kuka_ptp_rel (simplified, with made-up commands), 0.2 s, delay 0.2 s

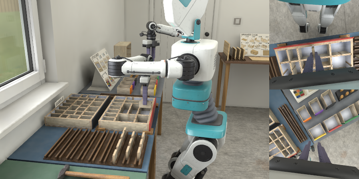R joints 119 72 -101 106 -76 104 62, 400 -379 239, 0 0 -100, -45 -89 0, 30. L joints 90 19 -94 121 -92 87 -66, 307 26 92, 0 0 -100, -21 98 0, 9. Torso joints 331. Base. Camera -151 1438 666, 33 -89 -32, -94 -35 0

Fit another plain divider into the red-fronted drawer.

L: PTP_REL {A1 -0.61, A2 -0.06, A3 -0.69, A4 -0.10, A5 -0.95, A6 -0.47, A7 0.02}
L: GRIP(0.0)
